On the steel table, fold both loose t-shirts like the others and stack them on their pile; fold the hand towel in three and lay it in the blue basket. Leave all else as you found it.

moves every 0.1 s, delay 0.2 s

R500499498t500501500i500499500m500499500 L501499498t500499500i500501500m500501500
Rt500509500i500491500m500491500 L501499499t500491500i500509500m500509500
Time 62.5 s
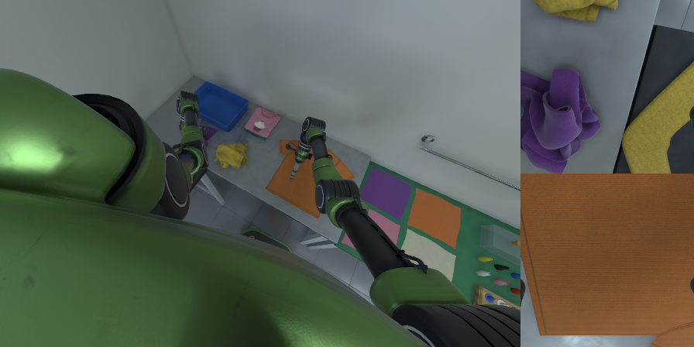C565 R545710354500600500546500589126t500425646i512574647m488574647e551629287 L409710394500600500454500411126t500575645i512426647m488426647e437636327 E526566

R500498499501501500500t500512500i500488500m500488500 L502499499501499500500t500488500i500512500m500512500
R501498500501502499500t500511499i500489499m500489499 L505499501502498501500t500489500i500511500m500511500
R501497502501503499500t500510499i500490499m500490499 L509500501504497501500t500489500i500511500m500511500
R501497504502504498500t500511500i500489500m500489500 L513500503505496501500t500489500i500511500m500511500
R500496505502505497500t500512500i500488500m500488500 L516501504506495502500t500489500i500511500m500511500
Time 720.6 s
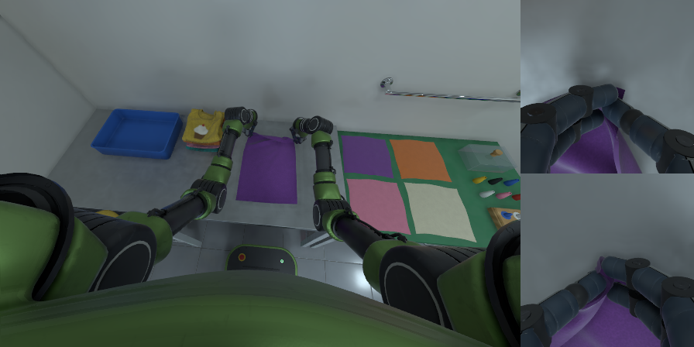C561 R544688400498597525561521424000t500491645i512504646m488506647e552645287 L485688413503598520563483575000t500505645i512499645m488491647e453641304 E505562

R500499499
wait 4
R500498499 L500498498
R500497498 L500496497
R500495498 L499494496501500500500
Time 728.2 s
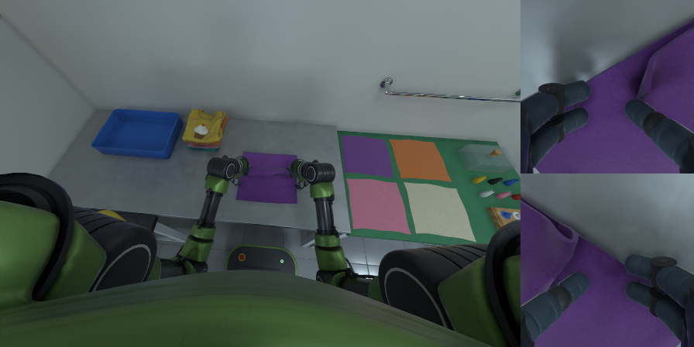C561 R537689340501600509553507415027t500477645i512522647m488521647e550657237 L475689345501600509566493574027t500523645i512479647m488478647e439657247 E505562

R495492470496503501500 L499492471496500500500
R495492472 L500491473497500500500
R495491476498501500500 L500491476497500501500
R495492479498500500500 L500492479
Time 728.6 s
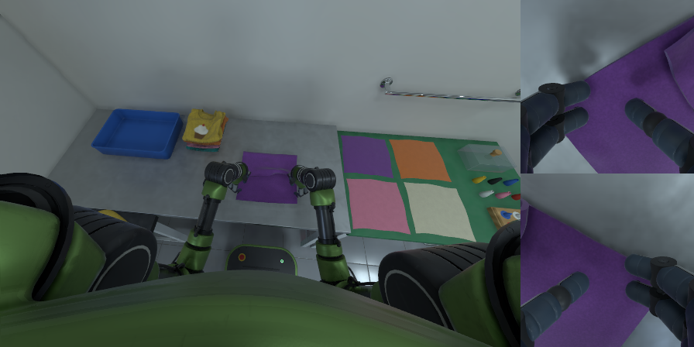C561 R535686329500600503548502412027t500477645i512522647m488521647e551656229 L475687334500600503566498575027t500523645i512479647m488478647e436656241 E505562

R496492483498500500500 L500493483498500500500
R497494486 L500494486
R498495490499500500500 L500495490
R498497493 L500497493
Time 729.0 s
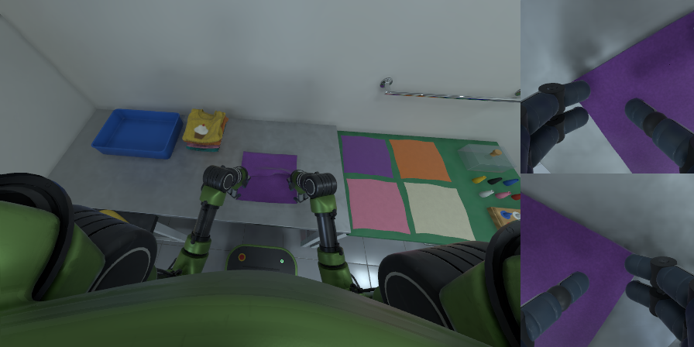C561 R533684322500600501548501412027t500477645i512522647m488521647e552656225 L475684328500600501566499575027t500523645i512479647m488478647e434656237 E505562

hold
hold
L500499499
hold
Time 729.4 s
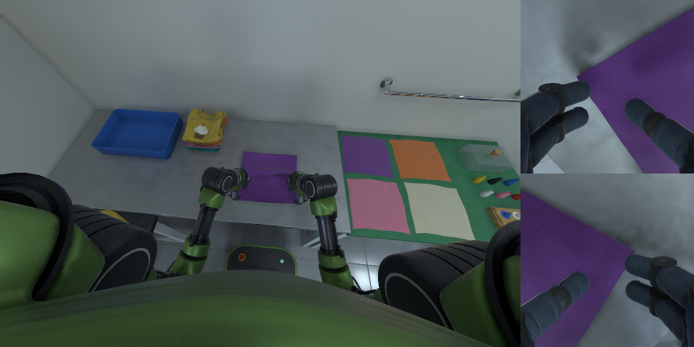C561 R533683321500600500548500412027t500477645i512522647m488521647e553656224 L475683326500600500566500575027t500523645i512479647m488478647e434655236 E505562

hold
R501498502499500500500
R502497507498500500500
R504496514497500500500
R505495521495500501500
R506496527494500501500
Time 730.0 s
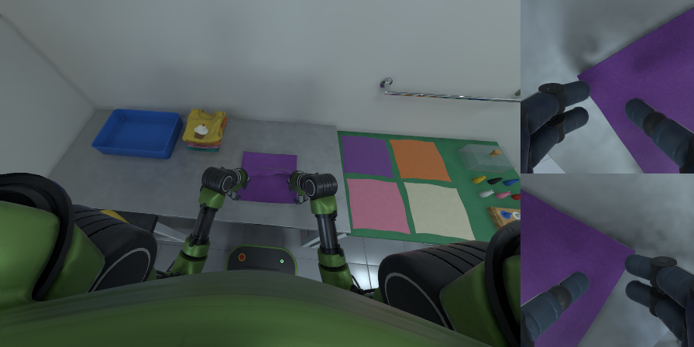C561 R533683322500600499548499412027t500477645i512522647m488521647e552656228 L475683326500600500566500575027t500523645i512479647m488478647e434655236 E505562

R506497531493500501500
R507498533493500500500
R506499534494500500500
R505501532494500500500
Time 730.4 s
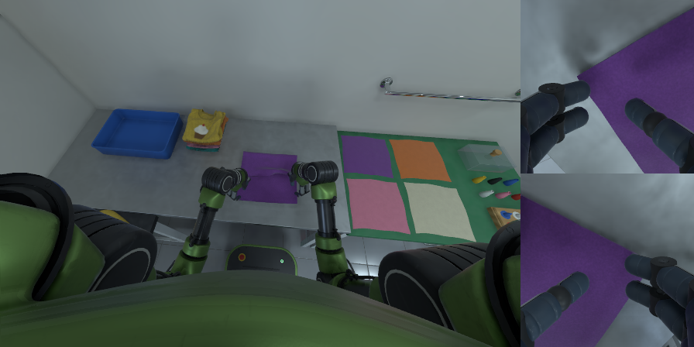C561 R535682330499600493548494412027t500477645i512522647m488521647e550657239 L475683326500600500566500575027t500523645i512479647m488478647e434655236 E505562

R504502529495500501500
R503502522496500501500
R502502515
R501501507499500500500
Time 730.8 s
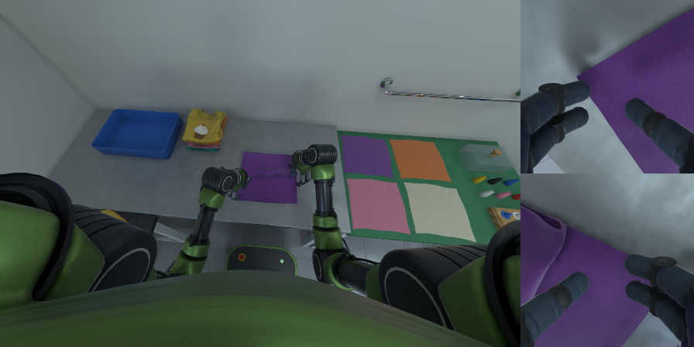C561 R537682342498599484548487413027t500477645i512522647m488521647e550656256 L475683326500600500566500575027t500523645i512479647m488478647e434655236 E505562

hold
hold
hold
R500500500
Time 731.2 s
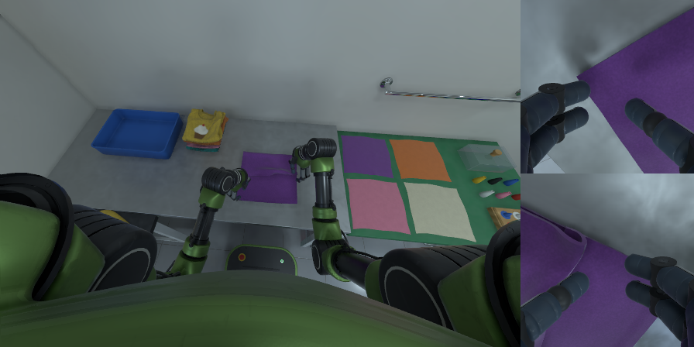C561 R538683345498598483548486413027t500477645i512522647m488521647e550655258 L475683326500600500566500575027t500523645i512479647m488478647e434655236 E505562

R501501500
R501504499
R501506499
R502508499
R502509500
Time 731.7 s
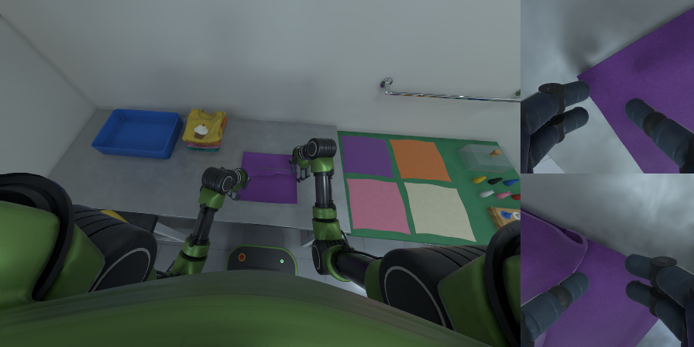C561 R538684345498598483548486413027t500477645i512522647m488521647e550655258 L475683326500600500566500575027t500523645i512479647m488478647e434655236 E505562

R503509500
R502509501
R502506502
R502504504
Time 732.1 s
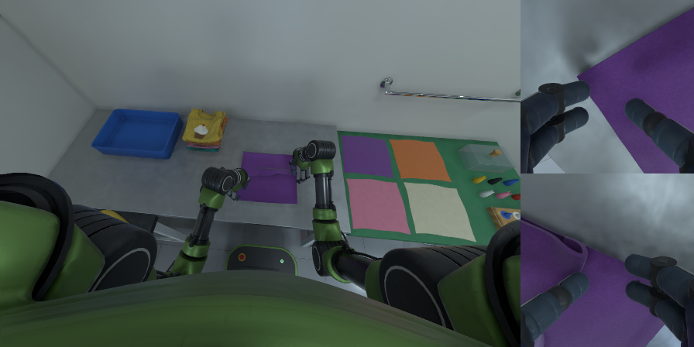C561 R539687345498598483548486413027t500477645i512522647m488521647e550656257 L475683326500600500566500575027t500523645i512479647m488478647e434655236 E505562

R501502507
R501502509
R501501511
R501501511
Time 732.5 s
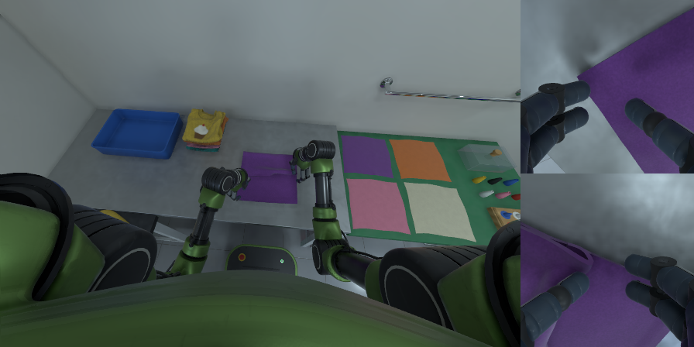C561 R540689348498598483548486413027t500477645i512522647m488521647e550655259 L475683326500600500566500575027t500523645i512479647m488478647e434655236 E505562

R501500511
R501500511
R501500510
R501500509
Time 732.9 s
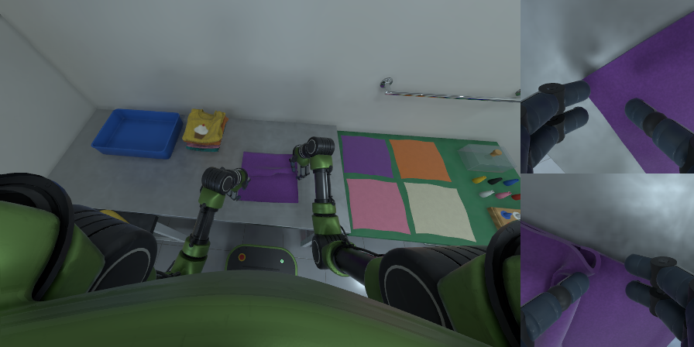C561 R540689351498598483548486413027t500477645i512522647m488521647e550655263 L475683326500600500566500575027t500523645i512479647m488478647e434655236 E505562

R501500508
R501500506t500500501
R501500504
hold
